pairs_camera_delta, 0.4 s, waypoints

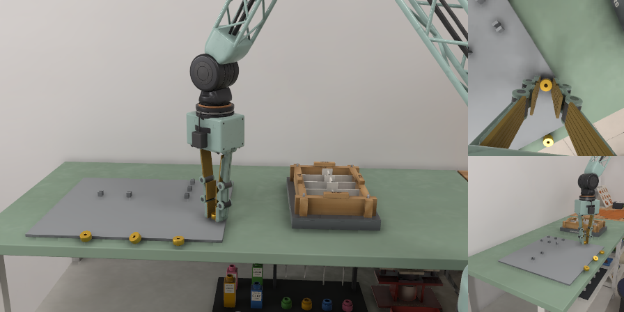R -44 131 1276, 0 96 29, 72 20 -66, 25. Base. Camera 530, 0 -96 -29

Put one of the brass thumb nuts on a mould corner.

position x=+0 y=-8 z=-2 grip=-25 | base forward=+0 left=+0 turn_left=+0.0
